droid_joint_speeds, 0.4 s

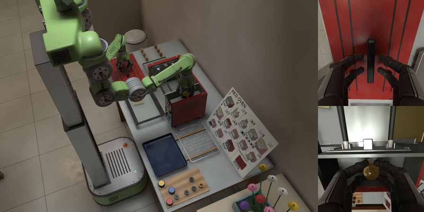R joints -5 -3 60 50 129 136 133, 534 -159 227, 0 0 -100, 100 1 0, 10, tips 19 -12 146, 18 14 146, -18 14 146, -18 -13 146. L joints 41 -9 6 96 143 114 -79, 311 399 45, 0 -1 -100, 100 0 0, 34, tips 19 25 147, 18 -25 147, -18 -25 146, -18 25 147. Torso joints 836. Base. Camera 30 -1133 1442, 21 60 -77, 93 -37 -5

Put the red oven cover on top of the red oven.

[0.00, 0.00, -0.02, 0.01, 0.01, -0.02, 0.01, 1.00, 0.000, 0.000, 0.000, 0.003, 0.000, 0.000, 0.003, -0.002, -0.001, 0.003, 0.000, 0.000, 0.00, 0.00, 0.00, 0.00, 0.00, 0.00, 0.00, 0.73, 0.000, 0.000, 0.000, 0.000, 0.000, 0.000, 0.000, 0.000, 0.000, 0.000, 0.000, 0.000, 0.000, 0.000, 0.000, 0.000]
